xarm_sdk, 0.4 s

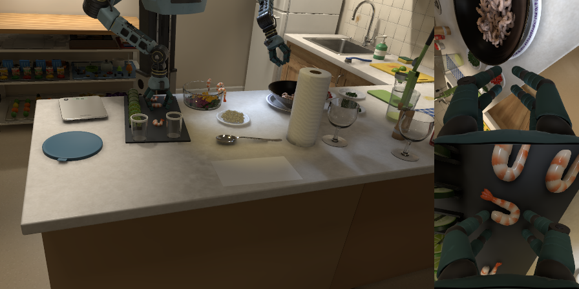R 359 -345 932, 0 0 -100, 34 94 0, 53, tips 19 -35 131, 19 34 131, -19 35 131, -19 -35 131. L 511 307 1073, 57 12 -81, -80 -13 -58, 15, tips 19 16 131, 19 -15 131, -19 -16 131, -19 15 131. Base. Camera 1549 -1264 1570, -59 65 -47, 71 70 9
right.set_servo_cartesian([358.6, -344.8, 932.4, -179.9, -0.2, 160.4])
right.set_gripper_position(406)
right.move_thumb(18.7, -35.0, 131.3)
right.move_index(18.6, 34.5, 131.0)
right.move_middle(-18.6, 34.5, 130.9)
right.move_ring(-18.6, -34.9, 130.8)
left.set_servo_cartesian([511.0, 307.2, 1072.9, -144.3, 1.3, -79.7])
left.set_gripper_position(112)
left.move_thumb(18.5, 15.7, 131.1)
left.move_index(18.6, -15.1, 131.2)
left.move_middle(-18.6, -15.7, 131.0)
left.move_ring(-18.6, 15.3, 130.8)
base.move(0.0, 0.0, 0.0)

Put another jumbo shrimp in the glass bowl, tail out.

right.set_servo_cartesian([358.5, -344.8, 931.4, -179.8, -0.2, 160.4])
right.set_gripper_position(238)
right.move_thumb(18.7, -22.9, 131.2)
right.move_index(18.6, 22.6, 131.0)
right.move_middle(-18.6, 22.6, 130.9)
right.move_ring(-18.6, -22.9, 130.8)
left.set_servo_cartesian([510.8, 307.5, 1072.8, -144.3, 1.3, -79.7])
left.move_thumb(18.5, 16.0, 131.2)
left.move_index(18.6, -15.5, 131.0)
left.move_middle(-18.6, -15.8, 130.9)
left.move_ring(-18.6, 15.7, 130.7)
base.move(0.1, 0.1, 0.0)
